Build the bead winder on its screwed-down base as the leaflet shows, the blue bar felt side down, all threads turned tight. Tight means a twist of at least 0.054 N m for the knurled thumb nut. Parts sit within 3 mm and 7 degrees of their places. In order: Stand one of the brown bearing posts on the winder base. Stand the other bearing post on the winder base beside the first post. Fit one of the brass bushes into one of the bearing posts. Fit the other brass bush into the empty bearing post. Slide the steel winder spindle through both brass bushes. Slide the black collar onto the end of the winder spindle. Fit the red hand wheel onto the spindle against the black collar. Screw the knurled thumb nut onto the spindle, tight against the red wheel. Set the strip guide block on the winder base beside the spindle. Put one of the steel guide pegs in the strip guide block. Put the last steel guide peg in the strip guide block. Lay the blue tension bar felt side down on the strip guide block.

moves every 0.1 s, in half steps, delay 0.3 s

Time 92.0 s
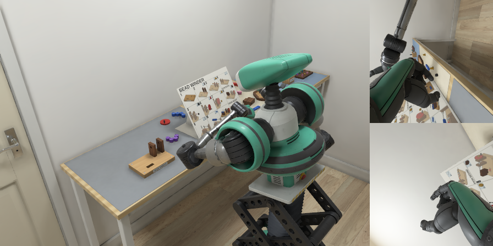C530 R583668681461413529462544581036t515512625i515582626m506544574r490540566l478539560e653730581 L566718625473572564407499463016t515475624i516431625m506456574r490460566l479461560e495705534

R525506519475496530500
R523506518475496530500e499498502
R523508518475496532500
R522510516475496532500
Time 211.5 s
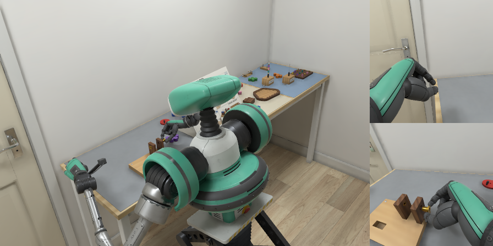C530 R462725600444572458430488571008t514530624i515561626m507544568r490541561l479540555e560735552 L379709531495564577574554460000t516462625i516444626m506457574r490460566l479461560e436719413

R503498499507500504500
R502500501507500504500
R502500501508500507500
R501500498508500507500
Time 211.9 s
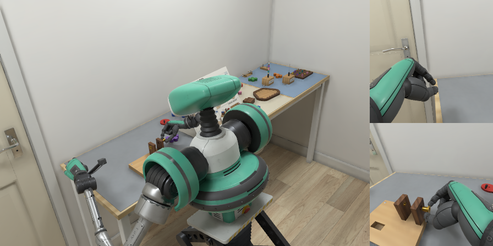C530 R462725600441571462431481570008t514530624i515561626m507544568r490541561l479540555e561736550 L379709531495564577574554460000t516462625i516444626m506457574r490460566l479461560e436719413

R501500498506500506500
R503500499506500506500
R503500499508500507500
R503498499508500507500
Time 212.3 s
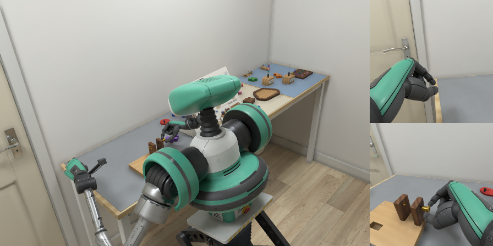C530 R462725600438571465432474569008t516530624i515561626m507544568r490541561l479540555e562737547 L379709531495564577574554460000t516462625i516444626m506457574r490460566l479461560e436719413

R501500498506500506500
R500500500506500506500
R500500500508500507500
R503500499508502507500
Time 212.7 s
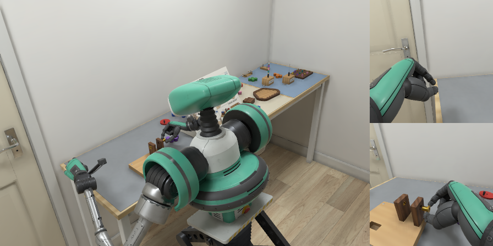C530 R462725600435569469433467567008t516530624i515561626m507544568r490541561l479540555e563738545 L379709531495564577574554460000t516462625i516444626m506457574r490460566l479461560e436719413

R503500499506500506500
R503500499507500504500
R502500501507500504500
R501500498508500507500t499504499
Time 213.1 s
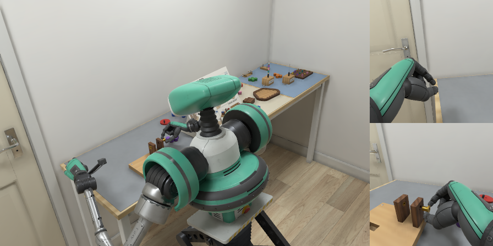C530 R462725600431567473435461565008t516530624i515561626m507544568r490541561l479540555e564738542 L379709531495564577574554460000t516462625i516444626m506457574r490460566l479461560e436719413

R501500498508500507500
R503500499506500506500
hold
hold
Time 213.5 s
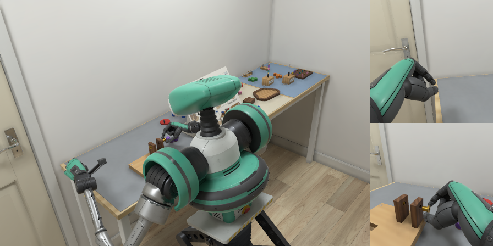C530 R462725600429566476437455563008t516530624i515561626m507544568r490541561l479540555e565739540 L379709531495564577574554460000t516462625i516444626m506457574r490460566l479461560e436719413

hold
R498500499499502502500
hold
R497500497499504504500
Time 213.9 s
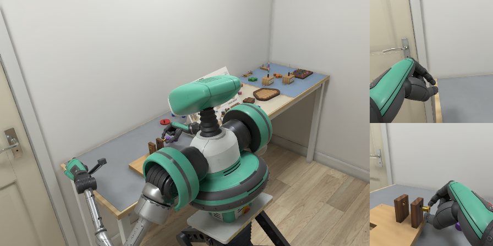C530 R463725600427564478438451562008t514530624i515561626m507544568r490541561l479540555e566739539 L379709531495564577574554460000t516462625i516444626m506457574r490460566l479461560e436719413

R497500497497504503500
R497500497497504503500
R497498497497502503500e508498501
R497498497497502503500t502504499e515496505
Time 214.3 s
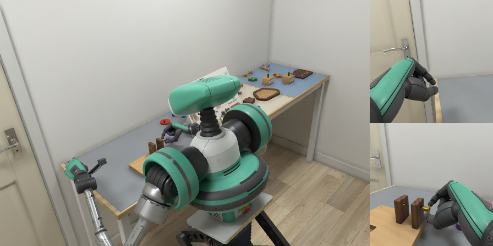C530 R462726600425563479440451563008t514530624i515561626m507544568r490541561l479540555e566739538 L379709531495564577574554460000t516462625i516444626m506457574r490460566l479461560e436719413

R499500497497502503500e515496505
R499500497e508498501
R499500497e503500499
R497498497e501500498
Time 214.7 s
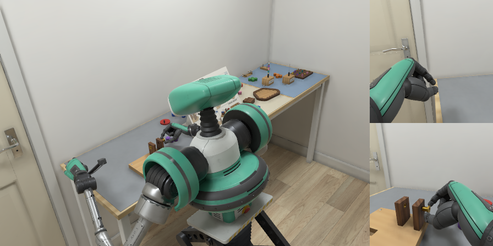C530 R461725599424561479443451566008t515530624i515561626m507544568r490541561l479540555e567739537 L379709531495564577574554460000t516462625i516444626m506457574r490460566l479461560e436719413

hold
hold
hold
R498500499
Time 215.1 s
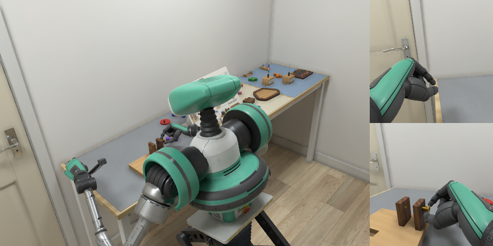C530 R461725599423560479443451566008t516530624i515561626m507544568r490541561l479540555e568739537 L379709531495564577574554460000t516462625i516444626m506457574r490460566l479461560e436719413

hold
hold
R501500498
hold
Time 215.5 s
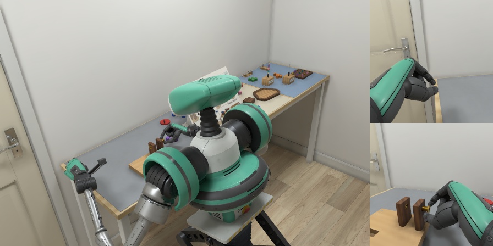C530 R461725599423560479443451566008t516530624i515561626m507544568r490541561l479540555e568739537 L379709531495564577574554460000t516462625i516444626m506457574r490460566l479461560e436719413

R499500497t499504499
hold
hold
R500498500
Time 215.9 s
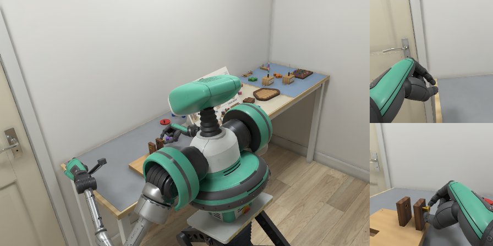C530 R461726598423560479443451566008t516530624i515561626m507544568r490541561l479540555e568739537 L379709531495564577574554460000t516462625i516444626m506457574r490460566l479461560e436719413

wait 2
R503500503
R506500506
R508500507
R508498507
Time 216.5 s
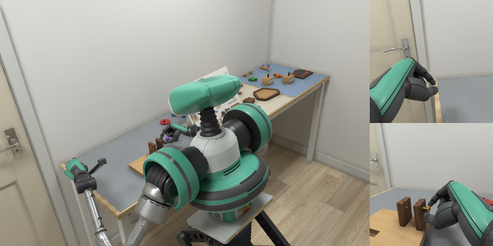C530 R460725598423560479443451566008t515530624i515561626m507544568r490541561l479540555e567739537 L379709531495564577574554460000t516462625i516444626m506457574r490460566l479461560e436719413

R505498504499500497500
R501498503495500496500
R499500502492500493500
R499500502492500493500
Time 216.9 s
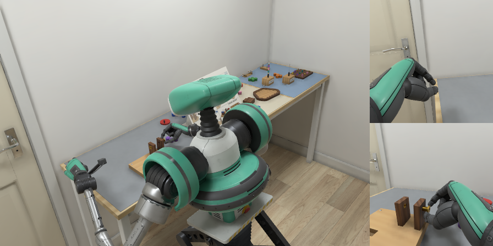C530 R462725600423560479443451566008t515530624i515561626m507544568r490541561l479540555e568738538 L379709531495564577574554460000t516462625i516444626m506457574r490460566l479461560e436719413

R500498500494500494500
R500498500494500494500
R500498500492500493500
R499500502492500493500
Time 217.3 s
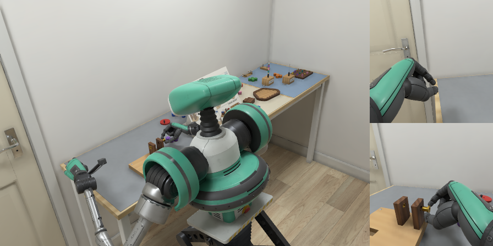C530 R462726600426563476441456568008t515530624i515561626m507544568r490541561l479540555e568738540 L379709531495564577574554460000t516462625i516444626m506457574r490460566l479461560e436719413

R497500501494500494500t502504500
R498500499494500494500
R500498500492500493500
R500498500492498493500
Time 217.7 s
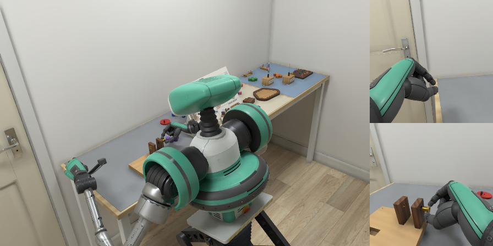C530 R462726600429565473439463570008t515530624i515561626m507544568r490541561l479540555e567738542 L379709531495564577574554460000t516462625i516444626m506457574r490460566l479461560e436719413

R499498502494498494500
R497500501494500494500
R498500499492500493500
R500500500492500493500
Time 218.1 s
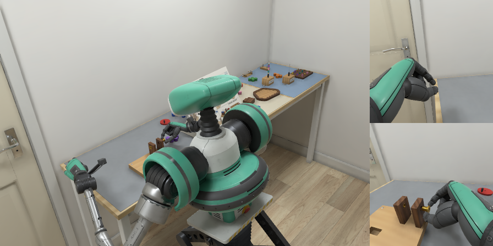C530 R462726600432567469438470572008t516530625i515561626m507544568r490541561l479540555e566737544 L379709531495564577574554460000t516462625i516444626m506457574r490460566l479461560e436719413

R500498500494500494500t499504499
R500500500494500494500
R500500500492500493500
R499498502492500493500
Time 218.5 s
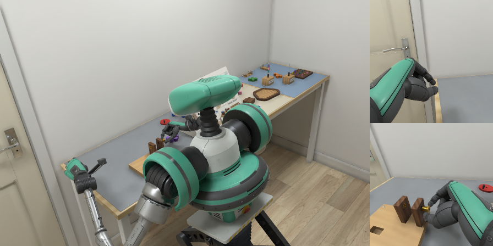C530 R462726600435568465436477573008t516530625i515561626m507544568r490541561l479540555e565737547 L379709531495564577574554460000t516462625i516444626m506457574r490460566l479461560e436719413

R497498501494498494500
R497500501494498492500
R499500502494500494500
R500500500492500493500
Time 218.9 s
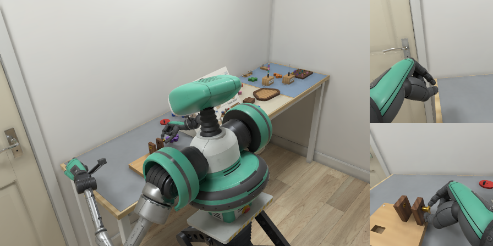C530 R462726600439569462435484574008t515530624i515561626m507544568r490541561l479540555e563736549 L379709531495564577574554460000t516462625i516444626m506457574r490460566l479461560e436719413

R500500500492500493500
R498498499494500494500
R497498501494500494500
R500500500492500493500
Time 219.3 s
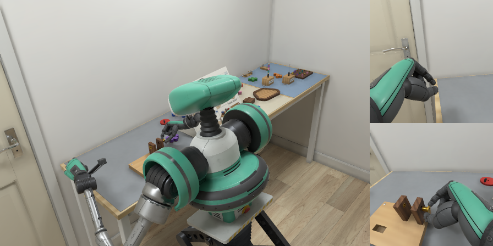C530 R462726600442570458434490575008t515530624i515561626m507544568r490541561l479540555e562735552 L379709531495564577574554460000t516462625i516444626m506457574r490460566l479461560e436719413

R499498502492500493500
R499500502494498494500
R499500502494498494500
R500500500492500493500t501504499
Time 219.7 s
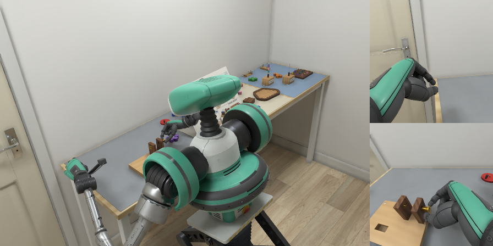C530 R462726600446571455434498575008t515530624i515561626m507544568r490541561l479540555e561734555 L379709531495564577574554460000t516462625i516444626m506457574r490460566l479461560e436719413

R498500499492500493500
R498500499494500494500
R499498502494500494500
R499500502494500494500
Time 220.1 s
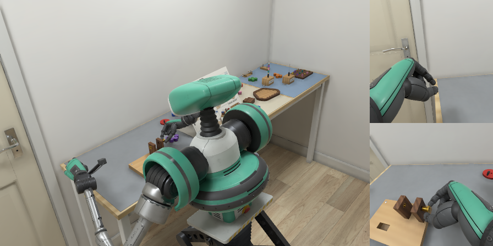C530 R462726600450571451434505575008t515530624i515561626m507544568r490541561l479540555e559733558 L379709531495564577574554460000t516462625i516444626m506457574r490460566l479461560e436719413

R499500502492500493500
R498500499492500493500
R498498499494500494500
R498500499494498494500
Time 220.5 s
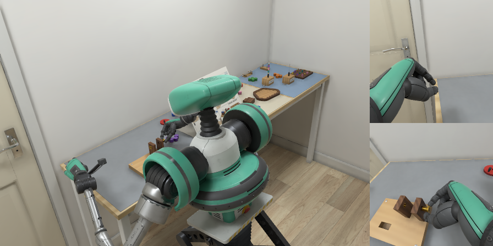C530 R462726600453571447434512574008t515530624i515561626m507544568r490541561l479540555e558732560 L379709531495564577574554460000t516462625i516444626m506457574r490460566l479461560e436719413

R499500502492498493500
R500500500492500493500
R499498502494500494500
R500500500494500492500
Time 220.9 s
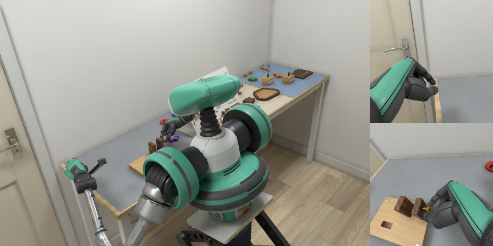C530 R461726600457570443435519573008t515530624i515561626m507544568r490541561l479540555e556730562 L379709531495564577574554460000t516462625i516444626m506457574r490460566l479461560e436719413

R500500500492500493500
R498500499492500493500
R497500501494500494500
R499498502494498494500
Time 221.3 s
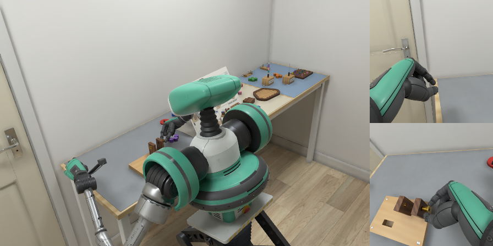C530 R461726600460569440436526572008t515530624i515561626m507544568r490541561l479540555e554729565 L379709531495564577574554460000t516462625i516444626m506457574r490460566l479461560e436719413

R499498502494500494500
R500500500492500493500
R500500500492500493500
R497500501494500494500
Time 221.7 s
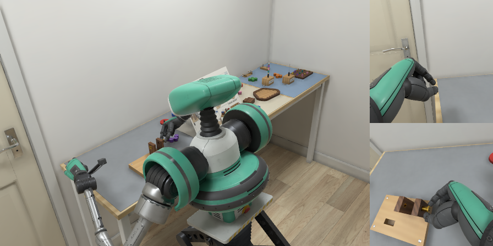C530 R461726600464568436437533570008t515530624i515561626m507544568r490541561l479540555e552727567 L379709531495564577574554460000t516462625i516444626m506457574r490460566l479461560e436719413

R497500501494500494500
R498500499494498494500
R500500500492498493500
R500500500492500493500
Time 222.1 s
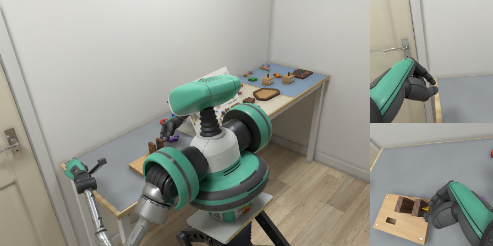C530 R461726601467566433439539569008t515530624i515561626m507544568r490541561l479540555e550726568 L379709531495564577574554460000t516462625i516444626m506457574r490460566l479461560e436719413

R499500502492500493500
R500500500494500494500
R499500502494500494500
R500500500494500494500
